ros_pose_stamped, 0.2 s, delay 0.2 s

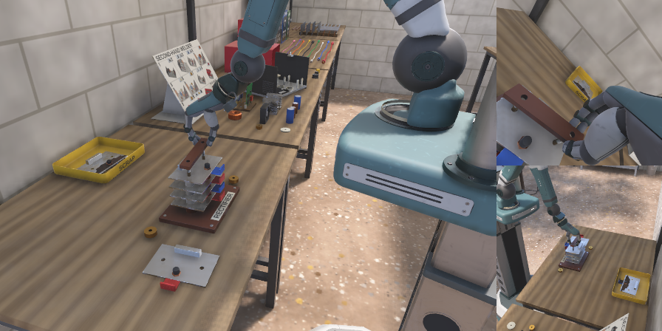R 522 84 173, 6 -7 -100, 97 26 4, 21, tips 15 27 124, 23 63 125, 7 64 125. Base. Camera -23 687 552, 48 -73 -49, -83 -56 2
pose: {position: {x: 0.5222, y: 0.0836, z: 0.1733}, orientation: {x: 0.609, y: 0.792, z: -0.010, w: 0.045}}
gripper: {position: 0.0207}
thumb: {thumb_x: 0.0150, thumb_y: 0.0274, thumb_z: 0.1242}
index: {index_x: 0.0233, index_y: 0.0626, index_z: 0.1255}
middle: {middle_x: 0.0069, middle_y: 0.0636, middle_z: 0.1249}
base: {forward: 0.0000, left: 0.0000, turn_left: 0.000}

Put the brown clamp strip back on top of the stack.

pose: {position: {x: 0.5224, y: 0.0836, z: 0.1615}, orientation: {x: 0.610, y: 0.791, z: -0.010, w: 0.045}}
gripper: {position: 0.0057}
thumb: {thumb_x: 0.0169, thumb_y: 0.0466, thumb_z: 0.1185}
index: {index_x: 0.0218, index_y: 0.0523, index_z: 0.1221}
middle: {middle_x: 0.0063, middle_y: 0.0544, middle_z: 0.1214}
base: {forward: -0.0001, left: 0.0000, turn_left: 0.000}
